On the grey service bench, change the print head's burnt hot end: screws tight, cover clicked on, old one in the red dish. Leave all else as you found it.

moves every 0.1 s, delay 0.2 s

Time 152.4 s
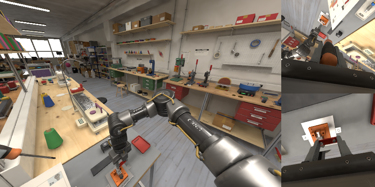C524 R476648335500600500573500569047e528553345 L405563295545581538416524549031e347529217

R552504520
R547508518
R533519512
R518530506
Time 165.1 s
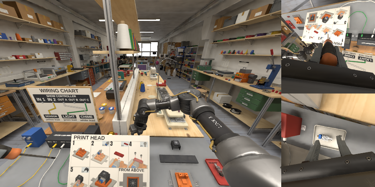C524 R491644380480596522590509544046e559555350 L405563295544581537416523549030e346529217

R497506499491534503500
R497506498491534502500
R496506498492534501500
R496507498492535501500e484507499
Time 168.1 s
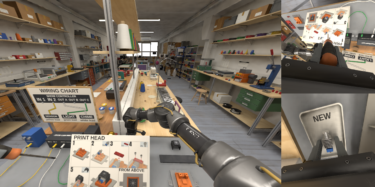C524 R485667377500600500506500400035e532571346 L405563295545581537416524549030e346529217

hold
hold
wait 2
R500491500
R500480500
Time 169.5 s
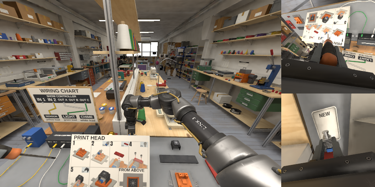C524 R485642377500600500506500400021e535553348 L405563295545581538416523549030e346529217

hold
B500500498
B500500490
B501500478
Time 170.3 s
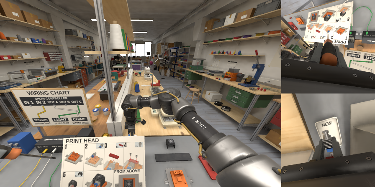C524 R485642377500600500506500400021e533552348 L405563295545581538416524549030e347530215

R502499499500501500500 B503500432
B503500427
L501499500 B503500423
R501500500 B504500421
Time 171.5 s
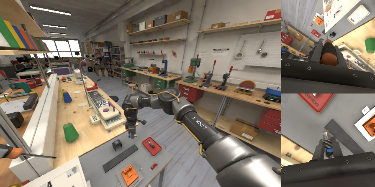C524 R486643377500600500505500400021e533552348 L405563295544581537416523549030e346529214

R498499499 B501500479
L499500498 B500500491
R498499498 L498499497
hold
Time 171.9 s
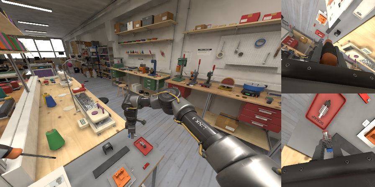C524 R485643377500600500505500400021e534552347 L405563295544581537416523549030e346529216

hold
L501500501
hold
hold
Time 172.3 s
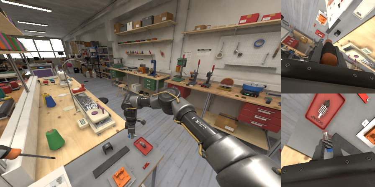C524 R485642377500600500505500400021e535552347 L405563295545581538416524549030e347529217

R500500500
hold
hold
hold
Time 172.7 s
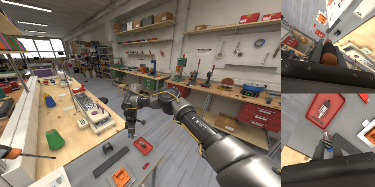C524 R485642377500600500505500400021e535552347 L405563295544581537416523549030e346529217

R498502488500485500500
R496504476500471500500
R495505470500464500500
R494505470500463500500
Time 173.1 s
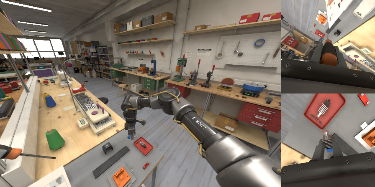C524 R484643373500600500518500402021e535552347 L405563295545581537416524549030e346529217

R494505471500463500500
R494505471499464500500e496492498
R495505471499464500500
R494505470500463500500
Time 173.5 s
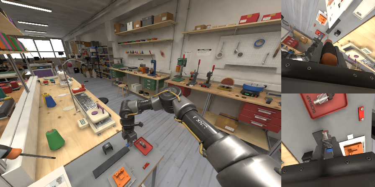C524 R482645361500600501566501425021e536550347 L405563295545581537416524549030e346529217

R494505470500463500500
R494505470500464500500
R495505471500464500500
R495504471500464500500e488493495
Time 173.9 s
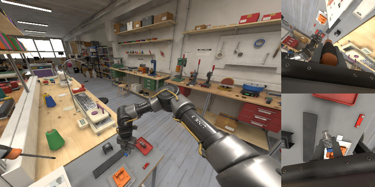C524 R479648349500600500595500469021e533548346 L405563295545581537416524549030e346530217

R494504472499465500500e486492494
R494503471499466499500
R495503472500466499500
R495503473500466500500
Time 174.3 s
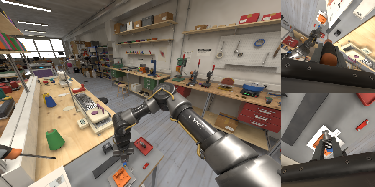C524 R476650337500600500598500519021e528545344 L405563295545581537416524549030e346529217

R495504476500470501500
R496506479500475500500
R498508487500485500500
R500509495500494500500
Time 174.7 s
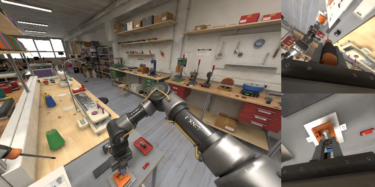C524 R474651326500600500579500561021e522544342 L405563295545581537416524549030e346529217

R501506499
hold
R500500500500500500500
hold
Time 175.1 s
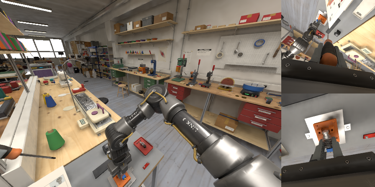C524 R474654324500600500573500568021e519546341 L405563295545581537416524549030e346529217

hold
R499505500
R499510500
R499511500500499500500
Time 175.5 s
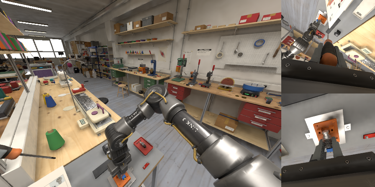C524 R474654324500600500573500568021e519547341 L405563295545581538416524549030e346529217

R500509500
R500508500
R501507500
R501506500
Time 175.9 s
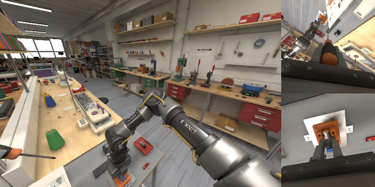C524 R473658324500600500573500569021e518550341 L405563295545581537416524549030e346529217

hold
hold
hold
hold
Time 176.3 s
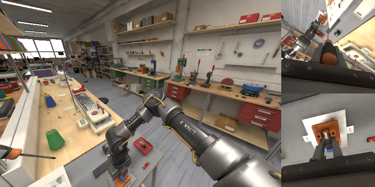C524 R473660324500600500573500569021e518551341 L405563295544581538416523549030e346530217

R500501500500500500517
hold
hold
hold
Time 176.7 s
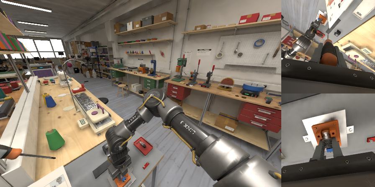C524 R473660324500600500573500569026e518551342 L405563295545581538416523549030e346530217

R503491501500500500534
R509476504e512476502
R522472512
R538482520
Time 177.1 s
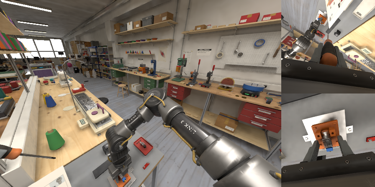C524 R474659324500600500573500569052e519551341 L405563295545581537416524549030e346529217

R549497525500501500500
R552506527e554506516
R551511527e558515515
R550514526e559525512
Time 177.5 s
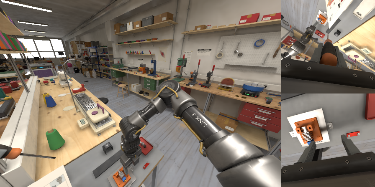C524 R488651331500600500573500568072e533543346 L405563295545581538416524549030e347529217

R539513520e546521507
R520507510
hold
hold
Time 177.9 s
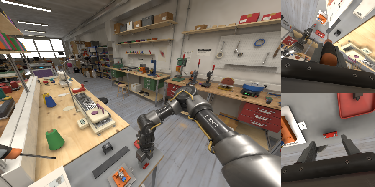C524 R508657341499600500573501568072e555551350 L405563295544581537416523549030e346529217

hold
hold
hold
R502512500499500500489
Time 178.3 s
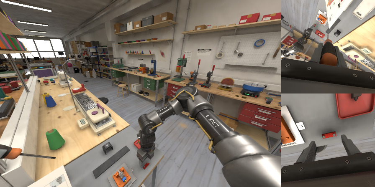C524 R508657342500600500573500568072e557551350 L405563295545581538416524549030e347529217

R502523500499499500500
R501526500
R500521500e500520501
R500514500e503519501
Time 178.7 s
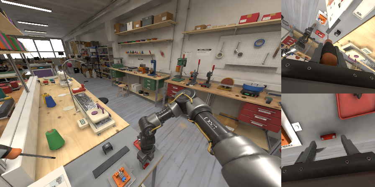C524 R508663342500600499573501569062e556555350 L405563295544581538416523549030e346529217

R501508500e504513500
Re503508500
hold
hold
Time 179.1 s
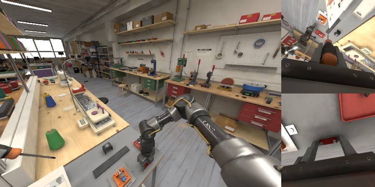C524 R509668342500600499573501569061e557562350 L405563295545581537416523549030e346529217

R500500499500500500460
R500500499500500500460
R500500500500500500460
R501500500500500500460
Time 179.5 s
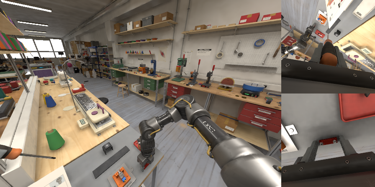C524 R509668342500600499573501569061e558563350 L405563295545581537416524549030e346529217

R501500500500500500490
R500500500500500500490
R500500500500500500490
hold
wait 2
